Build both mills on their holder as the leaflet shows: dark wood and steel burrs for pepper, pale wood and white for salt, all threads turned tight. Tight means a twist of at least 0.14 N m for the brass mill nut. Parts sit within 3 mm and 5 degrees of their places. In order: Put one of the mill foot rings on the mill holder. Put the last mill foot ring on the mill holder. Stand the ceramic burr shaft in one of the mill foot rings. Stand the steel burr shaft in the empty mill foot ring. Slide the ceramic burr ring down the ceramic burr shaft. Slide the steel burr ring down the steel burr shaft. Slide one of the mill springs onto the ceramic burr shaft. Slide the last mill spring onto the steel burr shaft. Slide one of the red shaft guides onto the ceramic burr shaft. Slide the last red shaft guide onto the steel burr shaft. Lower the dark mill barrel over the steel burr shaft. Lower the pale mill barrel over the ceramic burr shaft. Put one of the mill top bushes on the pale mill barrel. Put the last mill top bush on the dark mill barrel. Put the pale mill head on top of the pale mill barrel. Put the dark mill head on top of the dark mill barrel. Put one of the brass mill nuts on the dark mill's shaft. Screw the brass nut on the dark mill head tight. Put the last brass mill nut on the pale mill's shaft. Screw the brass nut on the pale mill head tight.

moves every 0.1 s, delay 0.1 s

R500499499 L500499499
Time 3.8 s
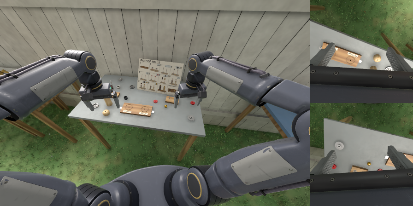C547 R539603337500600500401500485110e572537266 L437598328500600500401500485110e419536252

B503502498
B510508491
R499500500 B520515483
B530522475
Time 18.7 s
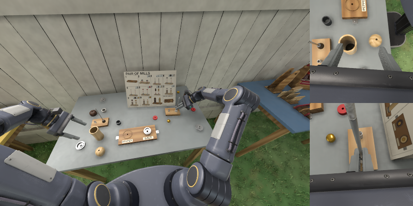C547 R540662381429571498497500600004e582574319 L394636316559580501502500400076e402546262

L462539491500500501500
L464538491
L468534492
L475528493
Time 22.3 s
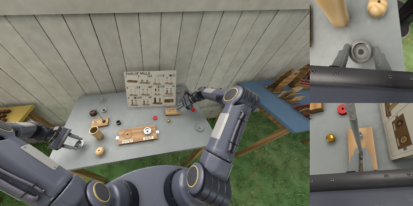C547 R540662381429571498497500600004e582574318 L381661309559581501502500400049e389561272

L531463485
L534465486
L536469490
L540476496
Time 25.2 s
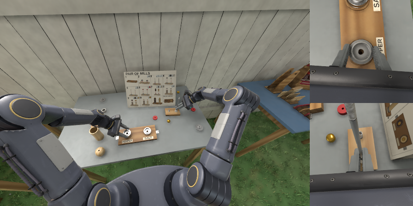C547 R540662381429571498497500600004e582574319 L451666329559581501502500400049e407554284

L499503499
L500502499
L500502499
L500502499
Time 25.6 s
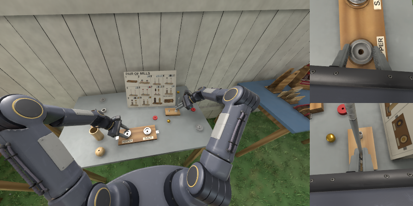C547 R540662381429571498497500600004e582574319 L451667329559581501502500400049e407555285

hold
hold
hold
R500496499 L500500499500500500517
R500493499
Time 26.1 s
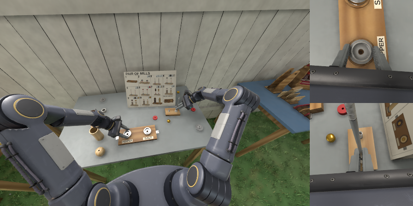C547 R540662381429571498497500600004e582574319 L451668329559581501502500400049e407556286

R499487499
R499482498
R498478497
R495476494 L499499499
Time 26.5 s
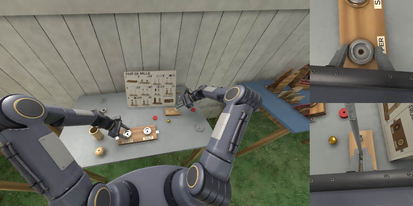C547 R540657381429571498497500600004e581571317 L451668329559581501502500400064e406556286

R487474487500499500500 L498496499
R480472480500498500500 L496491499
R473474473500498500500 L493484498
R467478468500498500500 L490477497500500500470
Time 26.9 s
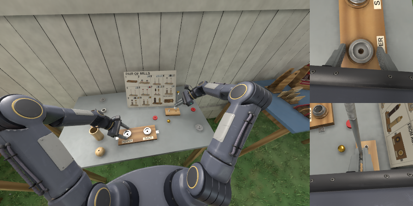C547 R535646376429571497496500600004e579563311 L450667329559581501502500400066e407555284

R463485464500497500500 L487470492500500499500
R462491463500497500500 L484464488
R461496462500498500500 L480460484500500498500
R461500462500498500500 L478458482500500497500
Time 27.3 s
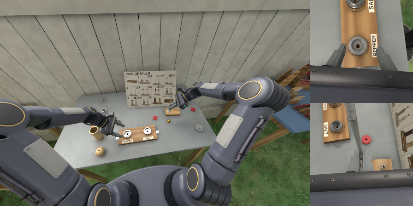C547 R519640361430571495493500600004e576553302 L445654327559580502503500400059e408548274

R461505462500497500500 L475463486
R462510463500497500500 L470469492500500498500
R468514468500498500500 L464481502500500497500
R472517472500498500500 L457489512500501497500
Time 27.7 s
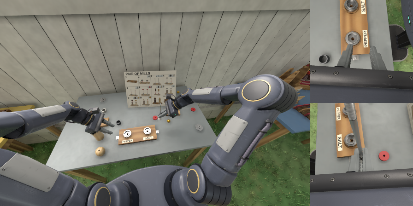C547 R502642346430571493489500599004e572549299 L434638321562578502503500400036e408542261

R480514480 L454496518499501497500
R488509487 L452499520500500498500
R495503493 L452500521500500498500
R499500497 L454500521500500498500
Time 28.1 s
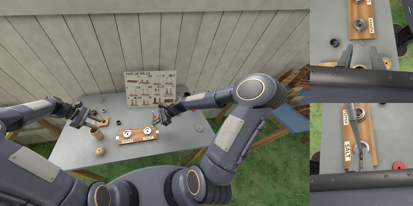C547 R493648336430571491487500599004e570550301 L413635328565576502502500400036e403548268

L456503523500500498500
L463508524500500498500
L474516527501500497500
L485524530
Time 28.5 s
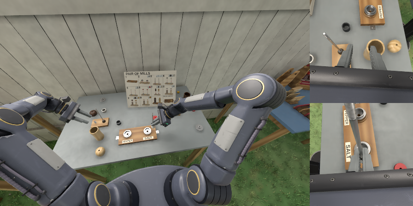C547 R492648336430571491487500599004e570550301 L394637338568574501502499400036e395560279

L495528530500499498500
L501528529
L502521521501500499500
L502513513
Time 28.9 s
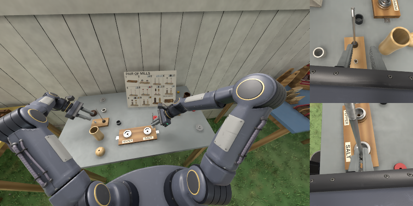C547 R493648336430571491487500599004e570550301 L390648351570571501502499400036e391576291

L502505505
hold
hold
hold
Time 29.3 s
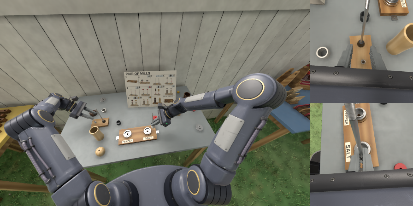C547 R493648336430571491487500599004e570550301 L391652355571571501502500400036e390580294

hold
hold
hold
R502500500 L501499500
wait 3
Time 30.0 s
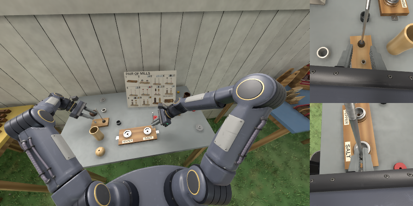C547 R493649336430571491487500599004e570550301 L391652355571571502502500400036e390580294

R494500498 L506503498
R487501497 L511508498
R482502496 L516513499
R480504496 L520516499
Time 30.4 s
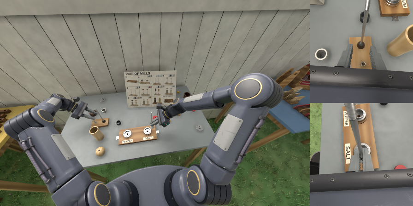C547 R490649336430571491487500599004e569550303 L393654355571571502502500400036e391579294

R485507497 L519515499
R493508498e499509511 L515512499
R497509498 L511508499
R498509499 L508505499500500500464
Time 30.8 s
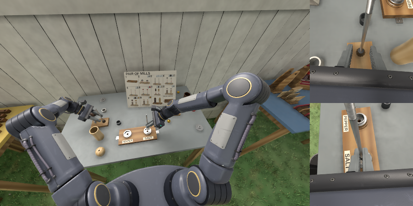C547 R483652335430571491487500599004e567553307 L400660355571571502502500400036e392579295

R498507499
R499506499
R500505499
R501504499 L501499499
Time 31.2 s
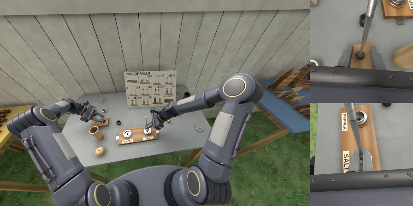C547 R482656335430571491487500599004e566555310 L402662355571571502502500400030e393579295

R501503499
R501503499
R501503499
R501503499
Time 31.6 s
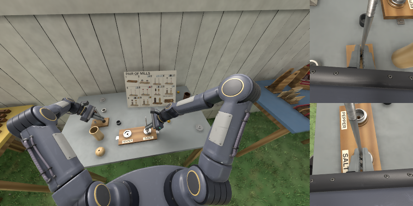C547 R482658335430571491487500599004e567557312 L402662355571571502502500400005e393579295

R501503499
R501503499
hold
R500501499
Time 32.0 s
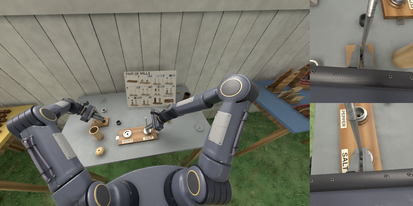C547 R482659335430571491487500599004e567558313 L402662355571571502502500400005e393579295

hold
hold
R501499499
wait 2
R501501499 L501497499
R501503499 L501493499
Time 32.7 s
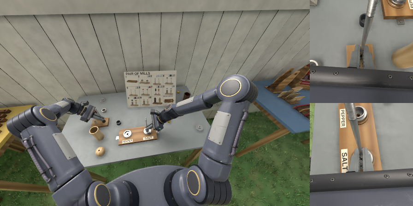C547 R482660335430571491487499599004e567558313 L402662355571571502502500400005e393579295

R501504499 L501488499
R501503499500499500522 L501484499
L502481498
R500500499500500500500 L504479497
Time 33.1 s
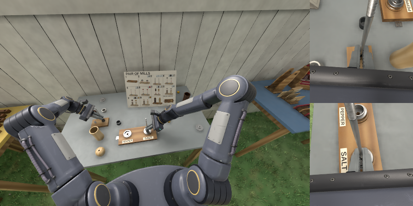C547 R482661335430571491487500599004e567559314 L402658355571571502502500400005e393576294

L511478492
L519477487
L528477482
R502499499 L534478477
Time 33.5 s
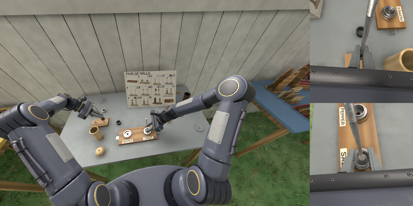C547 R482662335430571491487500599026e567560314 L407649352571571502502500400005e396568290

R504498499 L538483475
R507495500 L539490474500501500500
R512492501 L540500474
R517489503500500500509 L540507473
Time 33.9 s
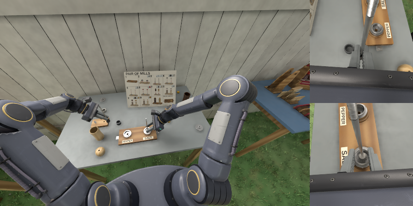C547 R484661335430571491487500599026e567559314 L422642342571571502502500400005e401555280

R522489507 L535511476
R526489514500501500500 L532513479500501500500
R529492523500502500500 L522510485
R532495530500502500500 L514505490
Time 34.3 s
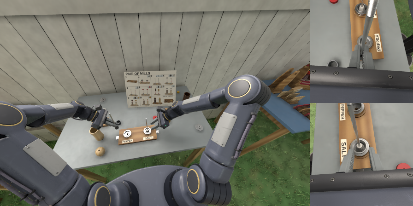C547 R493656339430571491487500599035e571555308 L438647332571571501501500400005e405550276

R533497534500502501500 L506502495
R535498537500502501500 L502500498
R535499538500503500500
R534498538500503500500
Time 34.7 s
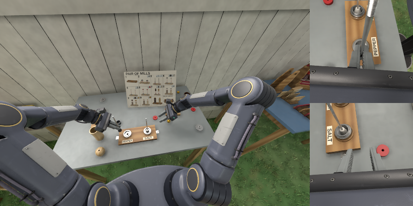C547 R507655353429571493491500600035e575557308 L442649330571571501501500400005e405550275

R534498537500503500500
R533498537500503500500
R531499534
R526499529501502500500
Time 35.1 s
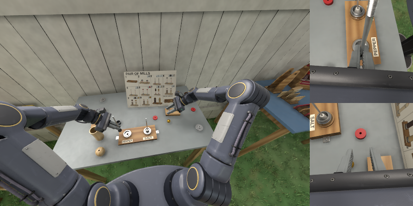C547 R522654370429571496495500600035e577563313 L442649330571571501501500400005e405550275

R519499520
R512499512500501500500
R505499506500501500500
R501499501
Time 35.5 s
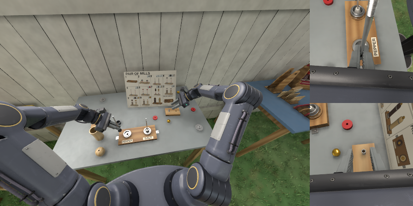C547 R531654380429571498497500600035e578568317 L442649329571571501501500400005e405550275

hold
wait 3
R499499499
L499500499
hold
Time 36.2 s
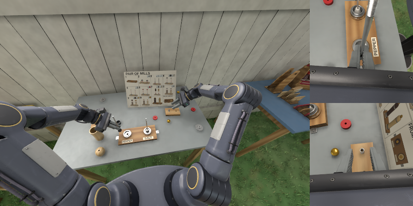C547 R531654380429571498498500600035e578568317 L442649329571571501501500400005e405550275

hold
hold
R497504499 L507500499
R494510499 L514501499
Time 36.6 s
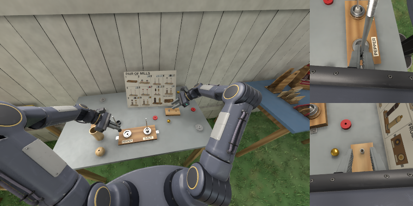C547 R531654380429571498498500600035e578568317 L442649330571571501501500400005e405550275

R491516499e501511507 L519503499
R490520499 L520505499
R491520499 L514507498
R492516499 L507508499
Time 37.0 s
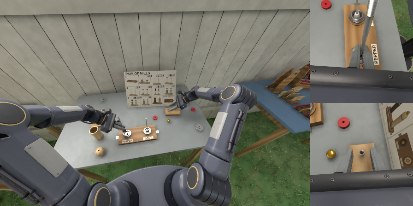C547 R527661380429571498498500600035e578572319 L449650329571571501501500400005e406550277

R494510499 L504509499
R496506498500500500465 L503509499
L502507499
R499500499 L501505499
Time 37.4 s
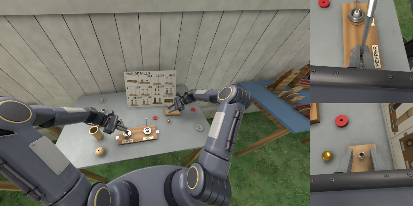C547 R525666380429571498497500600034e577575321 L451655329571571501501500400005e406552279

L500504499
L500504499
L500504499
L500504499
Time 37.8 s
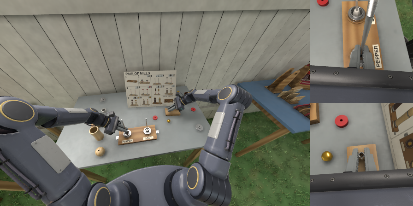C547 R525666380429571498498500600012e577575322 L452657329571571501501500400005e406553281

L500503499
L500503499
L500503499
L500502499
